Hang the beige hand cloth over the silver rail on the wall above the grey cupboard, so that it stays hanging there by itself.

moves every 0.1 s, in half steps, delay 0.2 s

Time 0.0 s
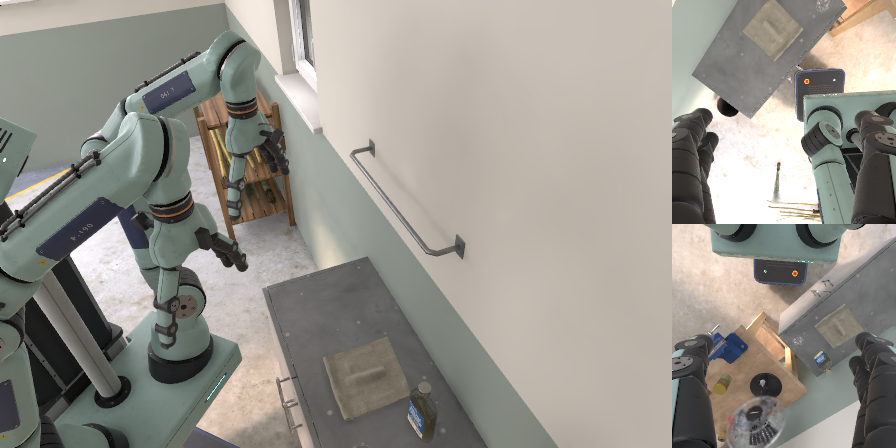C539 R436648383500600500541500591152t500408677i515590678m485590678e367628356 L448648462500600500459500409152t500592677i515409678m485409678e372625467

hold
L506516502500504500500t500496500i500504500m500504500
L516544502500508500500t500493500i500508500m500508500
L530572499500514500500t500490500i500510500m500510500
L541590499500518500500t500489500i500510500m500510500
L545600501500520500500t500491500i500510500m500510500
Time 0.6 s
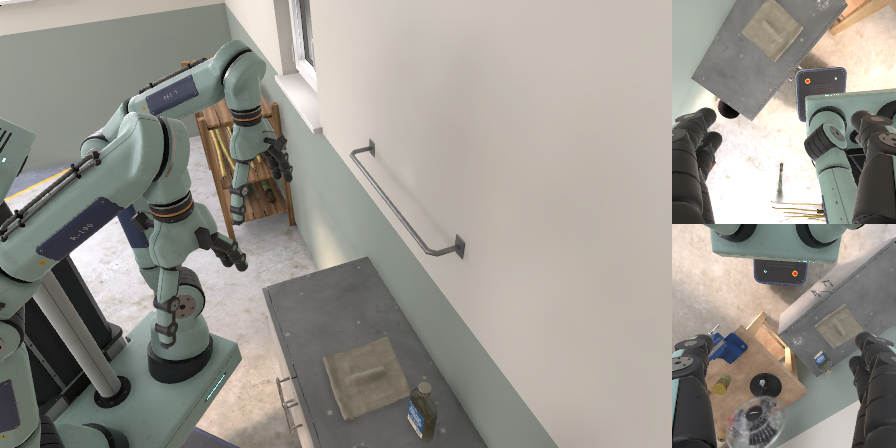C539 R436648383500600500541500591152t500408677i515590678m485590678e367628356 L450654462500600501456500410149t500587677i515416678m485416678e372625468

L545604501498520499500t500493500i500511500m500511500
L545604501499522497500t500494500i500511500m500511500
L544604503499522497500t500494500i500511500m500511500
L544604503499520497500t500493500i500511500m500511500
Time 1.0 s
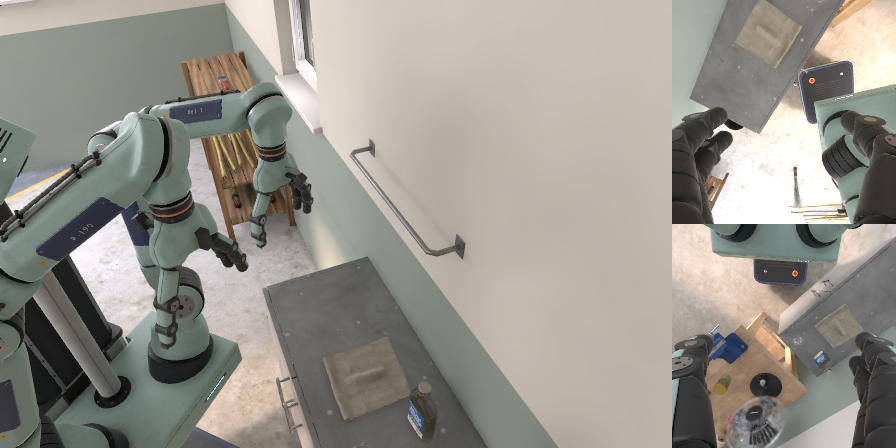C539 R436648383500600500541500591152t500408677i515590678m485590678e367628356 L459674462499600500443500418125t500575677i515428678m485428678e374626472

L544604503499520497500t500493500i500511500m500511500
L545604501501520498500t500492500i500511500m500511500
L545604501501518498500t500492500i500511500m500511500
L546604503499518497500t500491500i500512500m500512500
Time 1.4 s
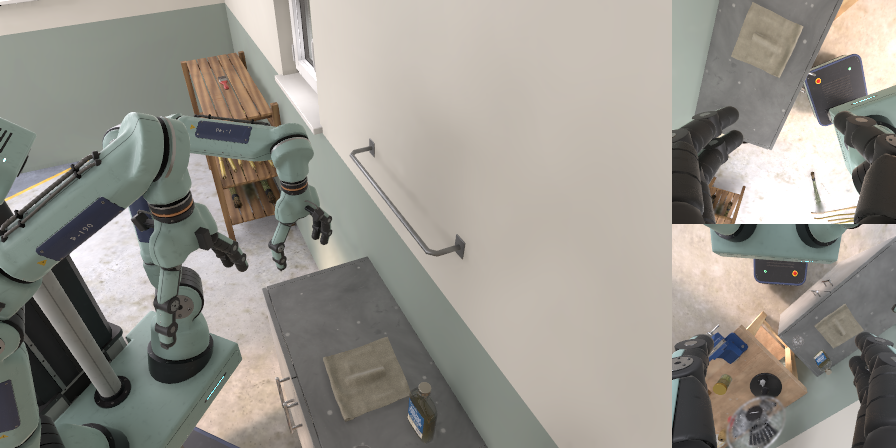C539 R436648383500600500541500591152t500408677i515590678m485590678e367628356 L468696462499600500431500427103t500567677i515442678m485442678e380626476

L546604503499518497500t500491500i500512500m500512500
L544604503501518498500t500491500i500512500m500512500
L544604503501518498500t500491500i500512500m500512500
L546604503499520497500t500491500i500512500m500512500
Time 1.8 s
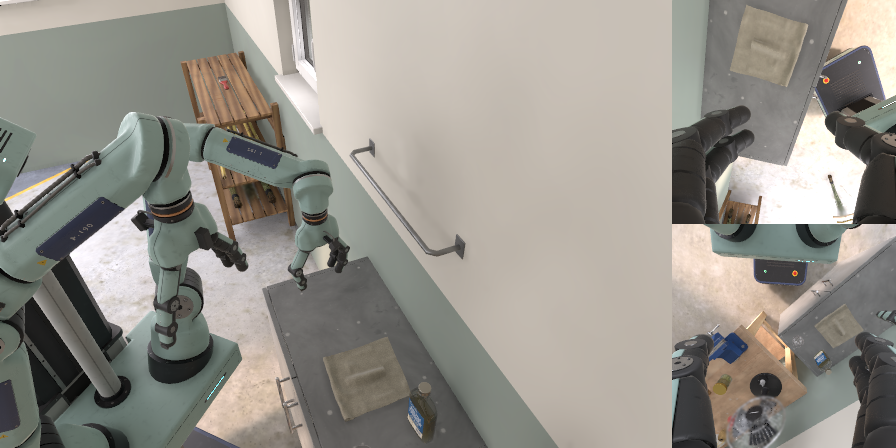C539 R436648383500600500541500591152t500408677i515590678m485590678e367628356 L478718462499600500423500437079t500557677i515455678m485455678e392627481

L544606503499520497500t500490500i500506500m500506500
L544604503501518498500t500489500i500506500m500506500
L547604502501518498500t500489500
L548602504501516498500t500489500
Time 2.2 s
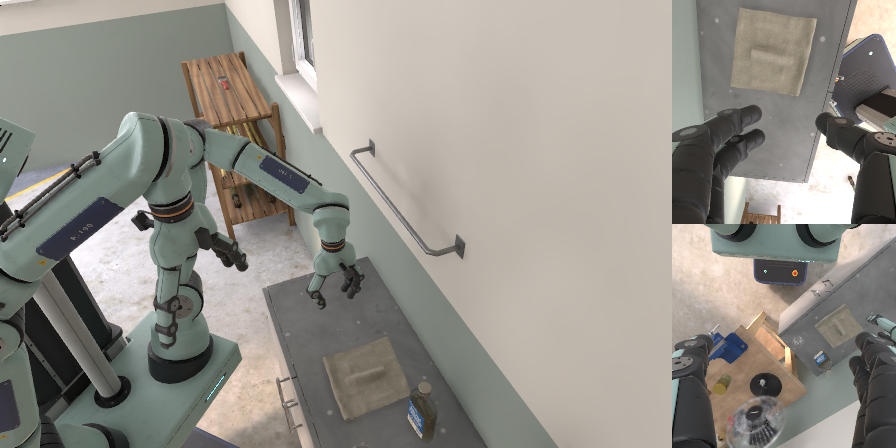C539 R436648383500600500541500591152t500408677i515590678m485590678e367628356 L487740463499600500415499448057t500546677i515467678m485467678e409631486

L550600509501516498500t500496499i500504499m500504499e586550528
L551596512501514498500t500487496i500511497m500511497
L554592515499510497500t500497500i500500499m500500499
L557588519499508497500t500494499i500502499m500502499
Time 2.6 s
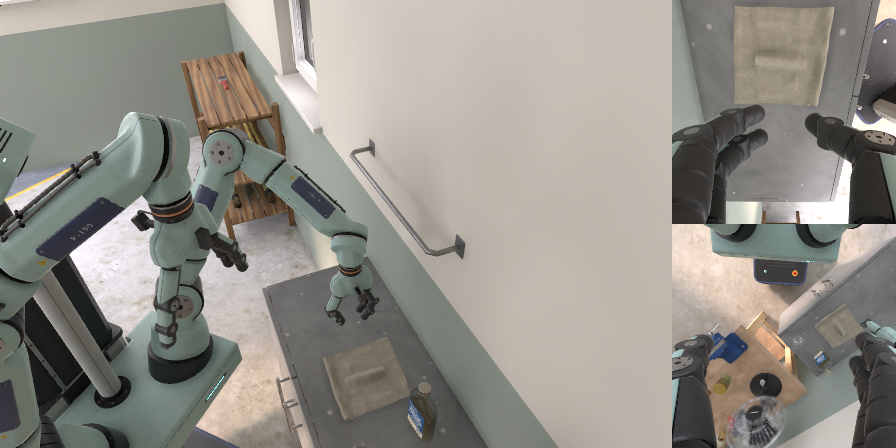C539 R436648383500600500541500591152t500408677i515590678m485590678e367628356 L497761463499600500409499458042t500535677i515471678m485471678e427640490

L558584521501506498500t500502502i500494502m500494502
L559580524
L558576523501504498500t500502501i500497501m500497501
L548564519
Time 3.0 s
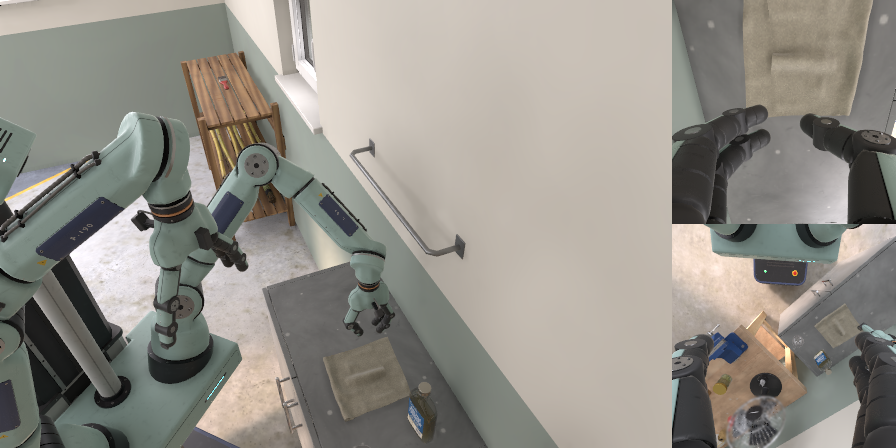C539 R436648383500600500541500591152t500408677i515590678m485590678e367628356 L509779467499600500407499463036t500530676i515472678m485472678e443653494

L536548517e535544510
L524528510501502498500e520528508
Le507512505
hold
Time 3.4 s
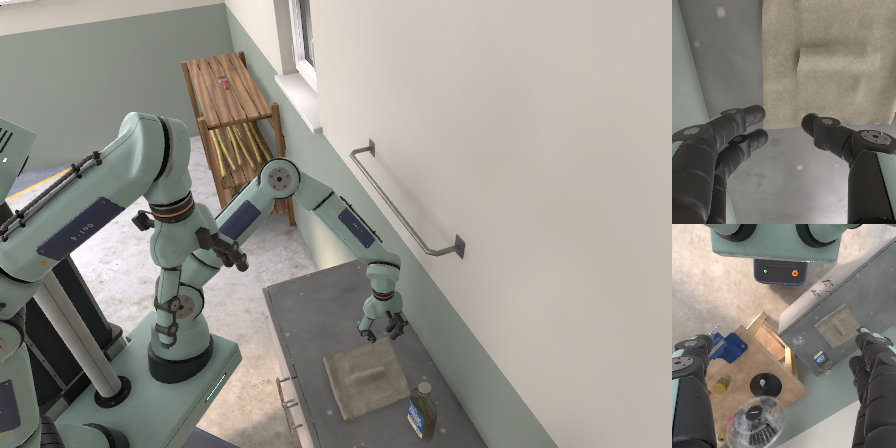C539 R436648383500600500541500591152t500408677i515590678m485590678e367628356 L518791470499600500407499464039t500531677i515470678m485470678e454664496

L499498502
hold
hold
L500504500
L499524497500506500500
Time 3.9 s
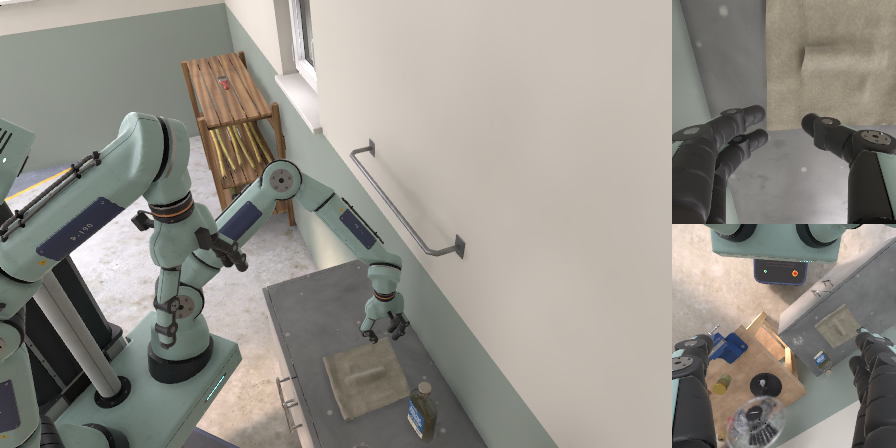C539 R436648383500600500541500591152t500408677i515590678m485590678e367628356 L519792471500600500406500465039t500531677i515470678m485470678e455666497

L498544495500510500500
L498552495500510500500
L500546496501508498500
L499536497
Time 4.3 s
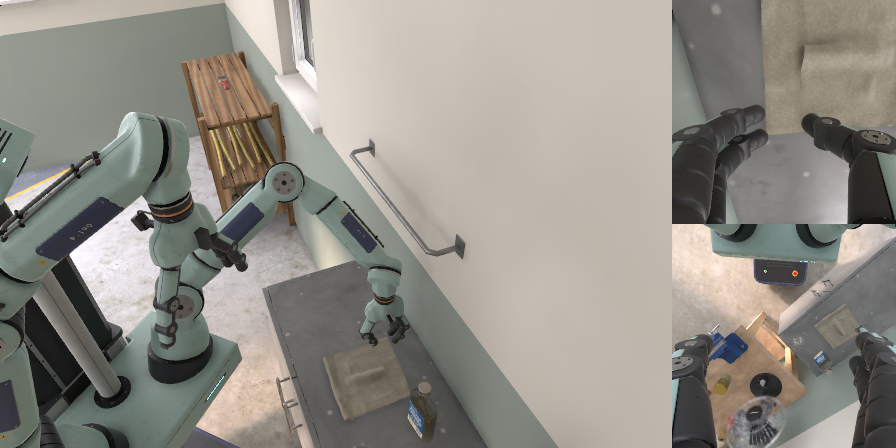C539 R436648383500600500541500591152t500408677i515590678m485590678e367628356 L519797470500600500405500468039t500531677i515470678m485470678e457668497

L498530499500502500500
L500528500
L500524500
L500522500
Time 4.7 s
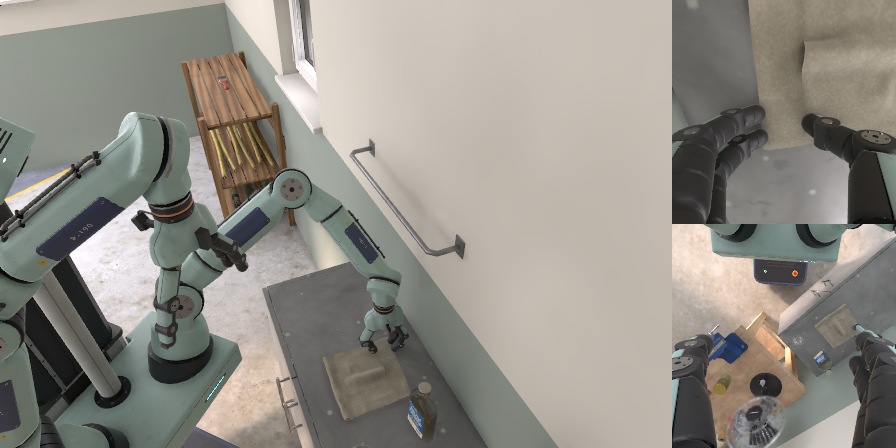C539 R436648383500600500541500591152t500408677i515590678m485590678e367628356 L518804470500600500404500471039t500531677i515470678m485470678e461673496

hold
hold
Li500499501m500499501
hold
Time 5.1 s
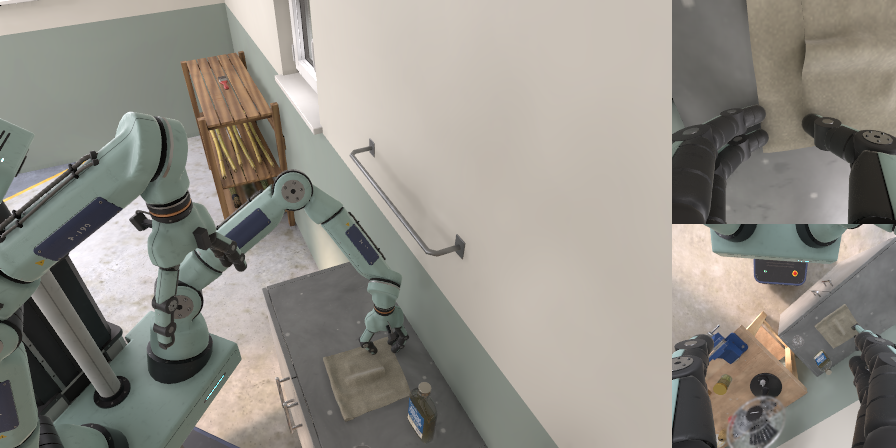C539 R435648383500600500541500591152t500408677i515590678m485590678e367628356 L519806470500600500404500472039t500532676i515471677m485471678e461674496

L500518500t500501501i500502501m500502501
L500510500i500504501m500504501
L498506499t500501500
Li500505500m500505500
Li500505500m500505500
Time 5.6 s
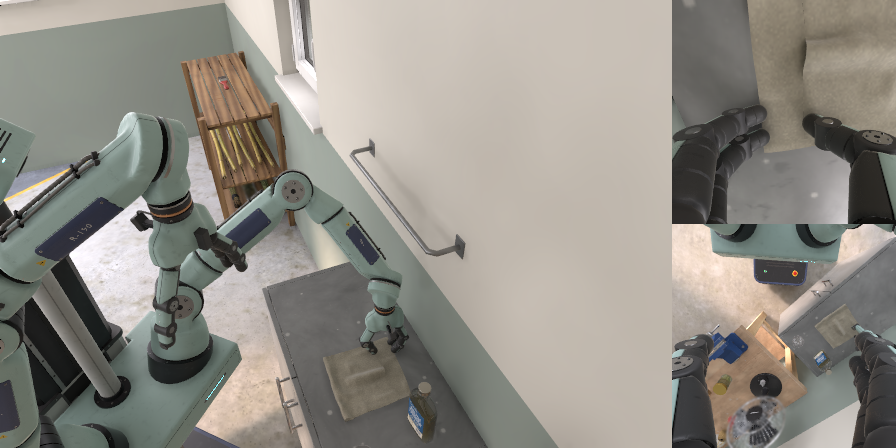C539 R435648383500600500541500591152t500408677i515590678m485590678e367628356 L519806470500600500404500472038t500532677i515472678m485472678e461674496

Li500505500m500505500
Li500504500m500505500
Li500504500m500505500
Li500504500m500504500
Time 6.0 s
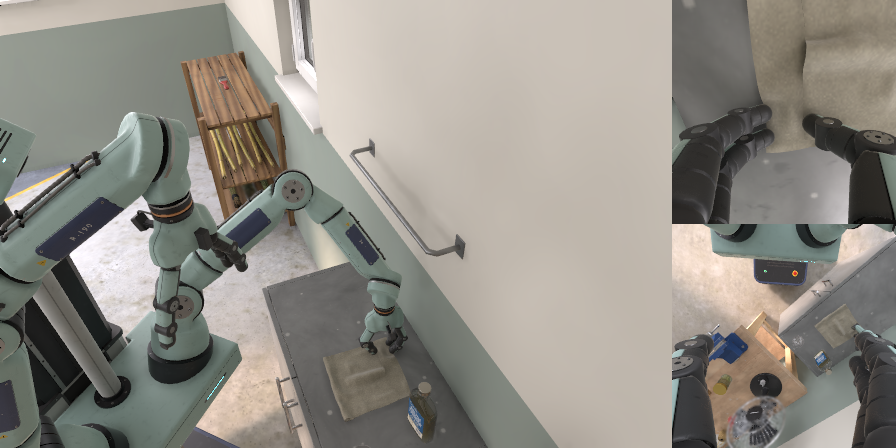C539 R436648383500600500541500591152t500408677i515590678m485590678e367628356 L519806470500600500404500472031t500532676i515478678m485478678e461674496

L500506500i500504500m500504500
Li500504501m500504501
Li500504501m500504501
Lt500501501i500504501m500504501
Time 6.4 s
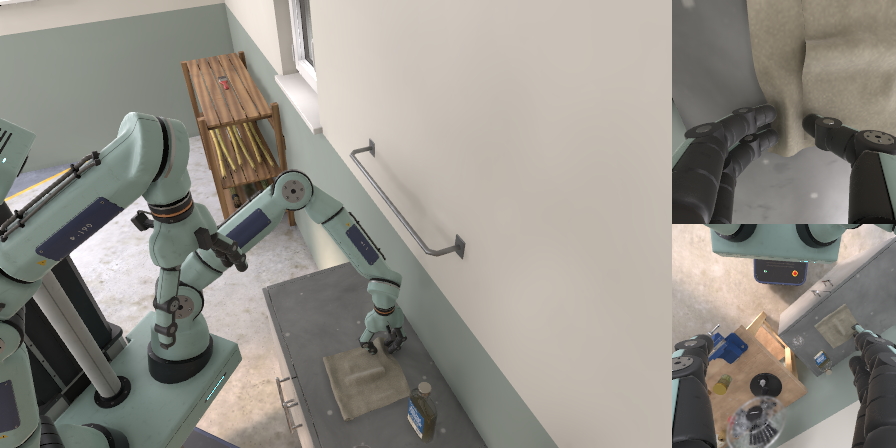C539 R436648383500600500541500591152t500408677i515590678m485590678e367628356 L519806470500600500404500472027t500532676i515483678m485483678e461674496

Li500505500m500505500
Li500505500m500505500
Li500505500m500505500
Li500505500m500505500
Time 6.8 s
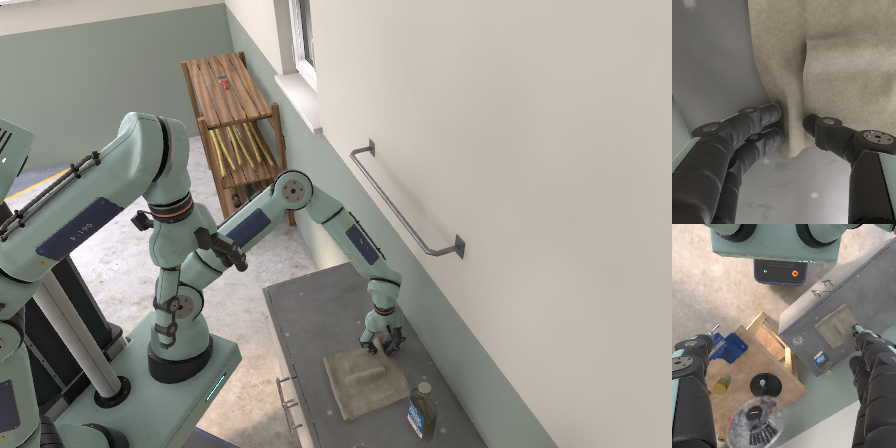C539 R435648383500600500541500591152t500408677i515590678m485590678e367628356 L519806470500600500404500472022t500533676i515488678m485488678e461674496

Li500505500m500505500
L498502499i500505500m500505500
L496492499t500495499i500503499m500503499
L494474498t500483495i500511494m500511494
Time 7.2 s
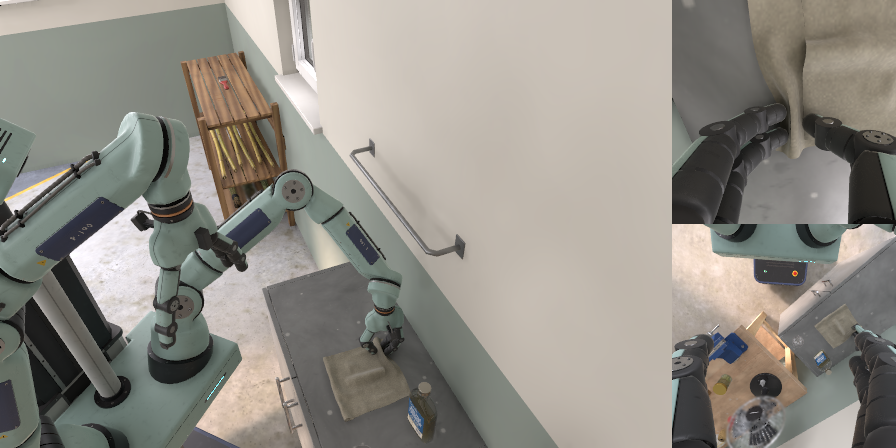C539 R436648383500600500541500591152t500408677i515590678m485590678e367628356 L519806470500600500404500472015t500532676i515494678m485495678e461674496

L494452498501500498500t500471490i500518490m500519490
L487436495501500496500t500472488i500520489m500520489e467456502
L478428491502500494500t500481492i500515493m500515493
L467420491504498491500t500507505i500492506m500492505
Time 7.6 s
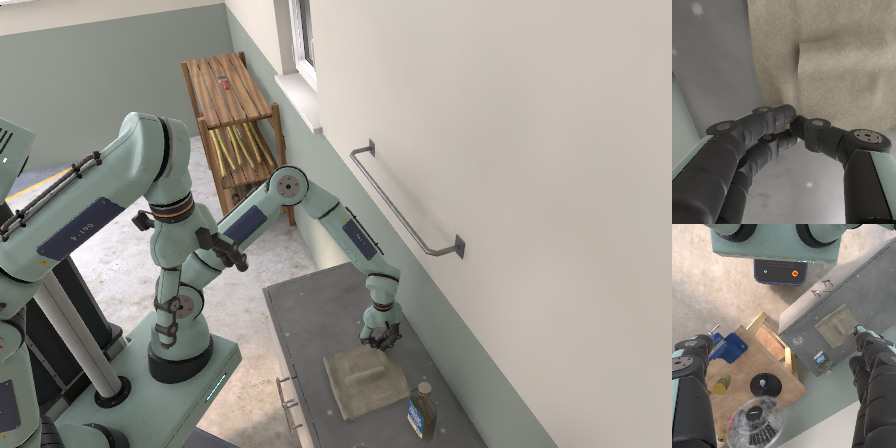C539 R436648383500600500541500591152t500408677i515590678m485590678e367628356 L518799470501600500404501472000t500516672i515505673m485505673e459670496

L468428489503498488500t500505505
L480458492t500503504i500488504m500488504
L494490498t500498502
Lt500495500
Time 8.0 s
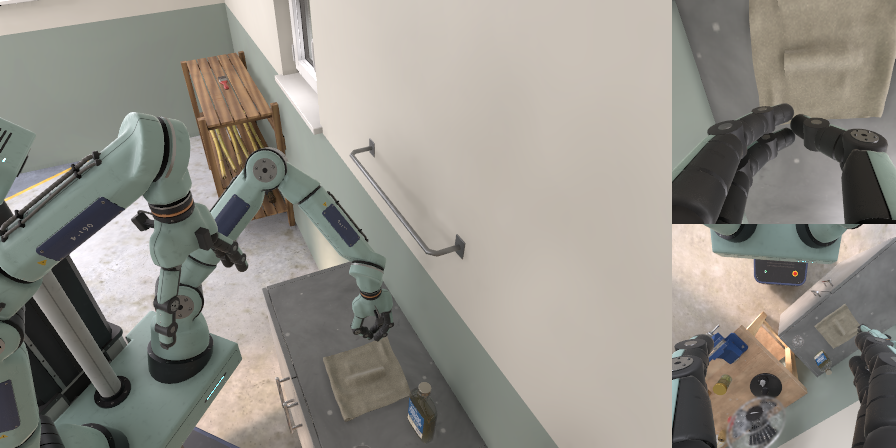C539 R435648383500600500541500591152t500408677i515590678m485590678e367628356 L512784468508600502405508471000t500520676i515500677m485500677e448656495

Lt500494500
Lt500494500
Lt500495500
Lt500494500
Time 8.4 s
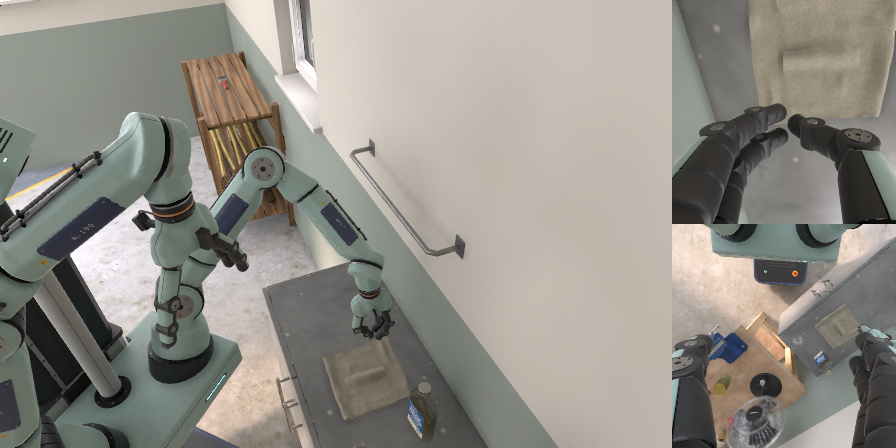C539 R436648383500600500541500591152t500408677i515590678m485590678e367628356 L512784468508600502405508471000t500516677i515494678m485494678e446655494

L502504501t500498500
L506514502499500502500t500506500i500493500m500493500
L511526504499500504500t500516500i500483500m500483500
L515536506498500506500t500520500i500479500m500478500
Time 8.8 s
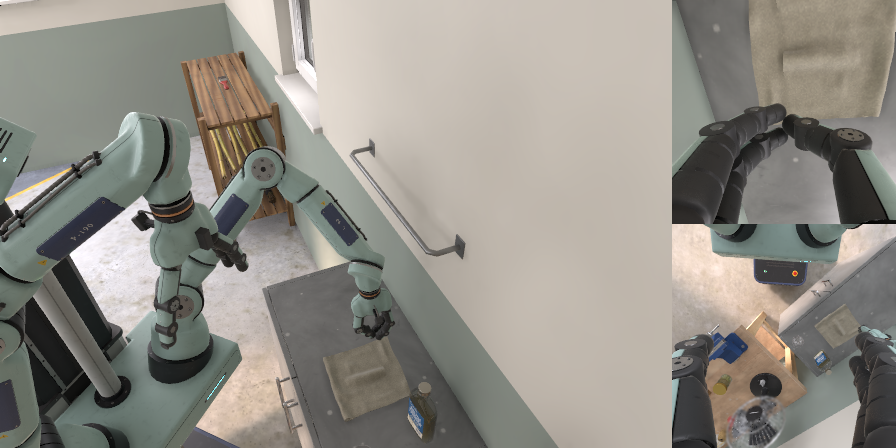C539 R436648383500600500541500591152t500408677i515590678m485590678e367628356 L512784468507600502405508471000t500510677i515493678m485493678e447655494

L517540505498502506500i500483500
L517540505500502504500
L517538505500500504500
L514536503499500504500
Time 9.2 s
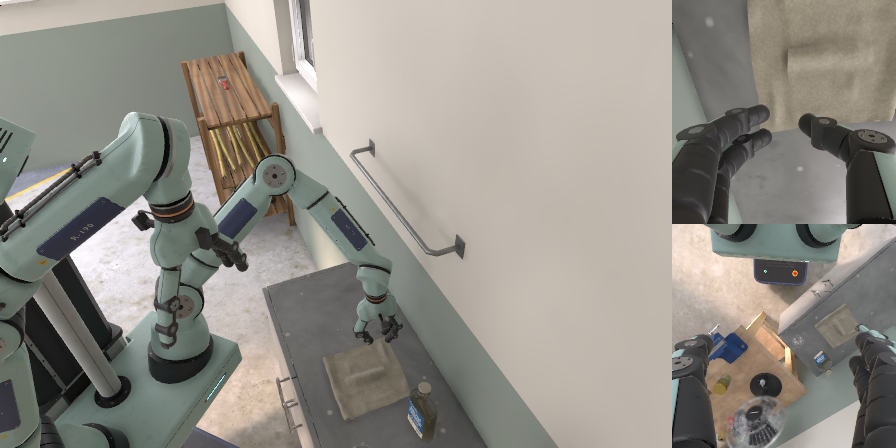C539 R436648383500600500541500591152t500408677i515590678m485590678e367628356 L515792469503600501404503472034t500529677i515473678m485473678e452661496

L511534504499500504500
L509528506
L506522502
L503518499500500500500
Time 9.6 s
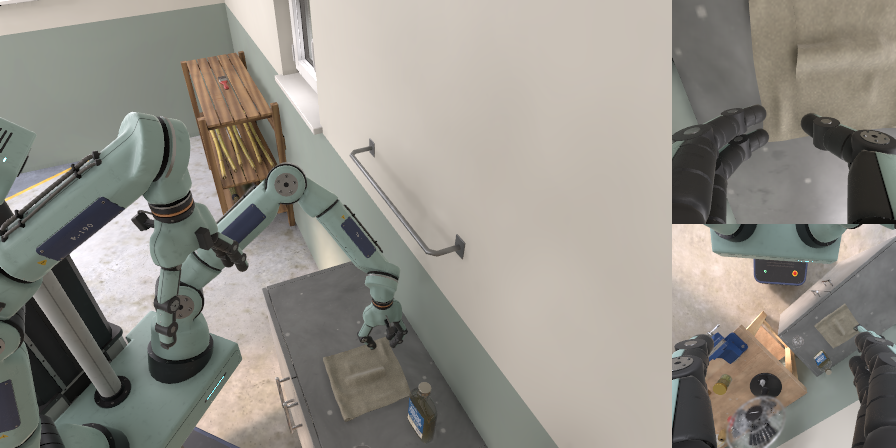C539 R436648383500600500541500591152t500408677i515590678m485590678e367628356 L518799470500600500404500472037t500531677i515471678m485471678e458668496

L500518500
L500518500
L500516500
L500516500
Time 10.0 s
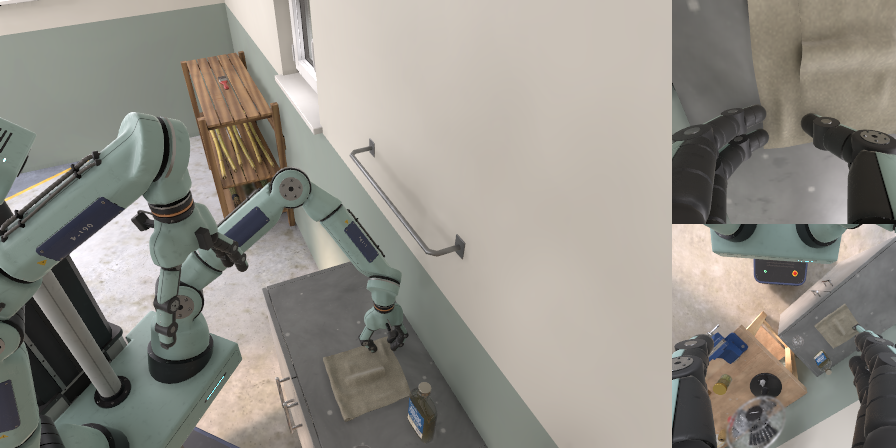C539 R436648383500600500541500591152t500408677i515590678m485590678e367628356 L518804470500600500404500472037t500531677i515471678m485471678e460672496

L500514500
hold
hold
Lt500499500
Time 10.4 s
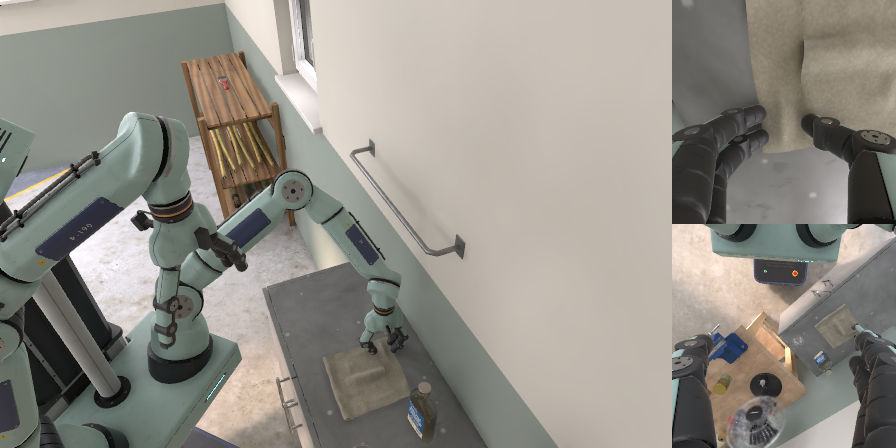C539 R435648383500600500541500591152t500408677i515590678m485590678e367628356 L518806470500600500404500472037t500531677i515471678m485471678e461673496

Lt500496500i500504500m500504500
Lt500495500m500505500
Li500504500
Lt500495500i500504500m500504500
Lt500496500i500504500m500504500
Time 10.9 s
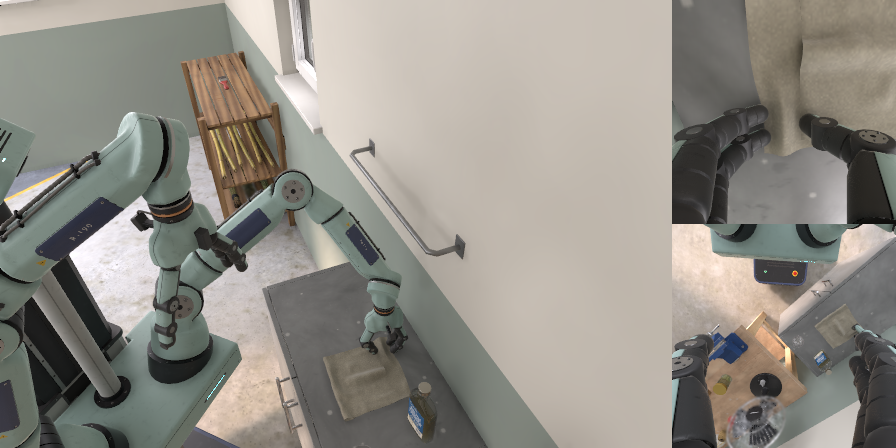C539 R435648383500600500541500591152t500408677i515590678m485590678e367628356 L518806470500600500404500472031t500528676i515474678m485474678e461673496

Lt500496500i500504500m500504500
Lt500496500i500504500m500504500
Li500504501m500504501
Lt500497501i500504501m500504501
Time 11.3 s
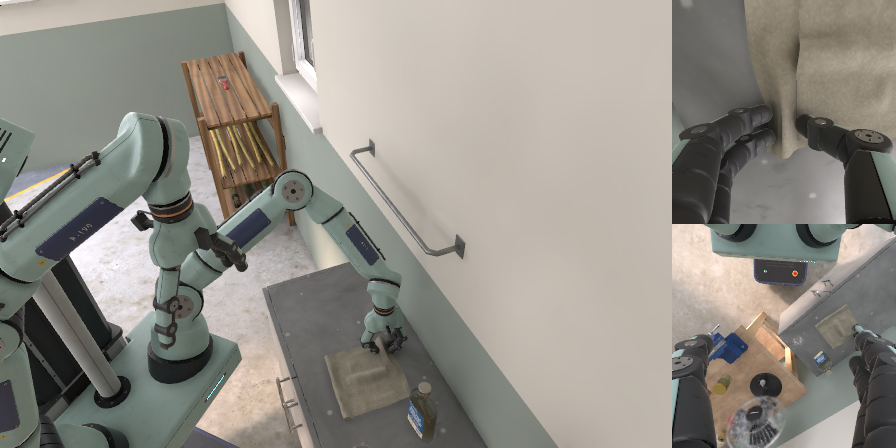C539 R435648383500600500541500591152t500408677i515590678m485590678e367628356 L518806470500600500404500472023t500524676i515478678m485478678e461673496

Lt500497501i500504501m500504501
Lt500496500i500505500m500505500
Lt500496500i500505500m500505500
Lt500496500i500505500m500505500
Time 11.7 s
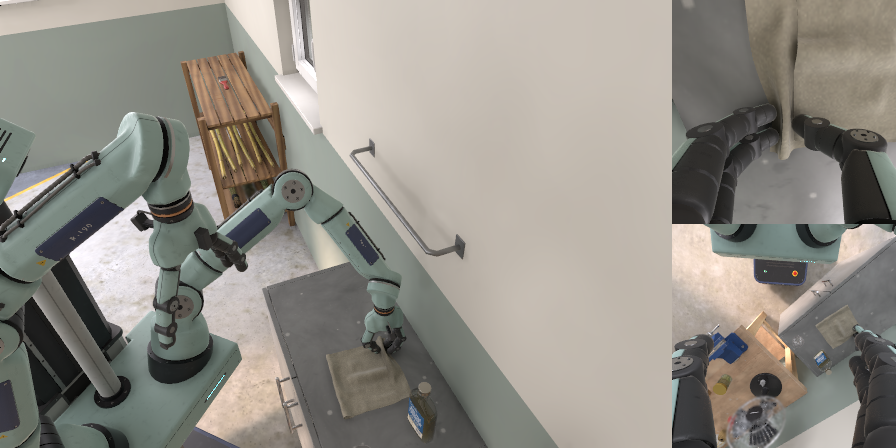C539 R435648383500600500541500591152t500408677i515590678m485590678e367628356 L518806470500600500404500472014t500519676i515483678m485484678e461673496

Lt500496500i500505500m500505500
Lt500496501i500505500m500505500
Lt500497501i500505500m500505500
Lt500497501i500505500m500505500
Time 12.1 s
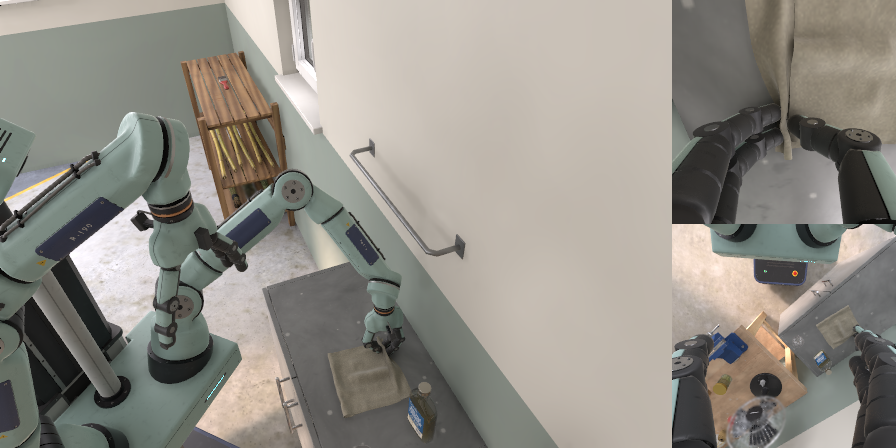C539 R435648383500600500541500591152t500408677i515590678m485590678e367628356 L518806470500600500404500472003t500514676i515489678m485490678e461673496

Lt500496500i500505500m500505500
Lt500499500i500503500m500502500
Lt500487494i500510495m500510495
Lt500476487i500518490m500519490
Lt500470483i500523487m500524487
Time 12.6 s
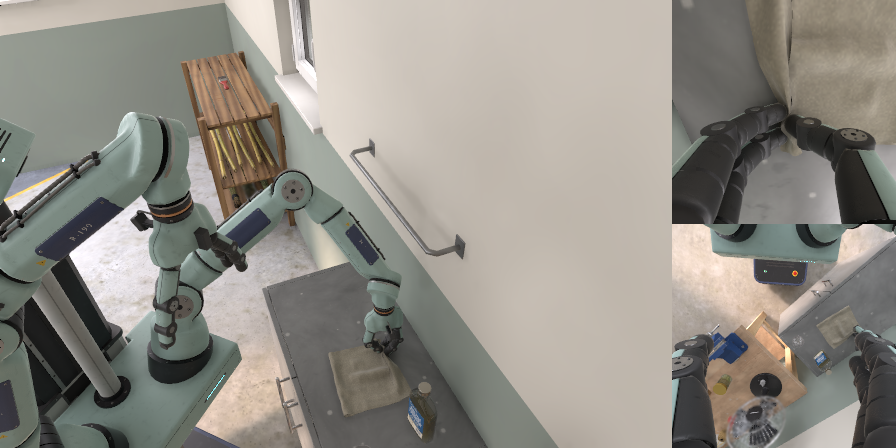C539 R435648383500600500541500591152t500408677i515590678m485590678e367628356 L518805470500600500404500472000t500512677i515494679m485494679e461673496

L499508502
Lm500523488
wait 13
L499498502
L497486501
L494464500e483478506
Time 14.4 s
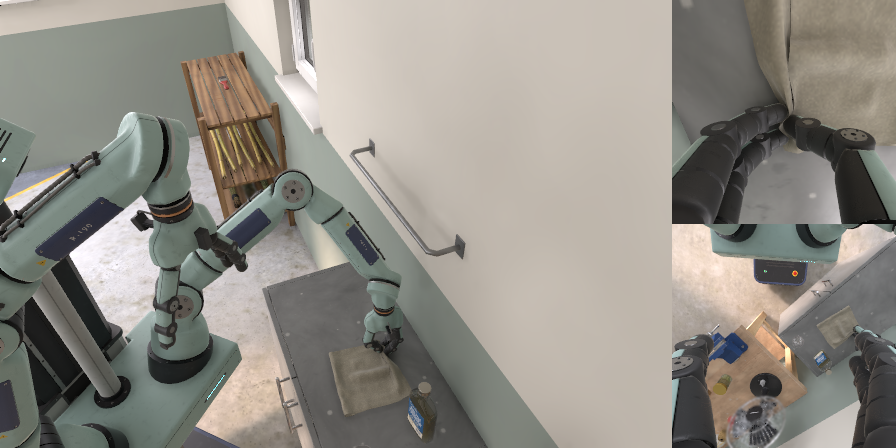C539 R435648383500600500541500591152t500408677i515590678m485590678e367628356 L518806470500600500404500472000t500510676i515495678m485495678e461673496

L489444496
L483430493501500496500
L474424490503500493500
L464414488503500486500
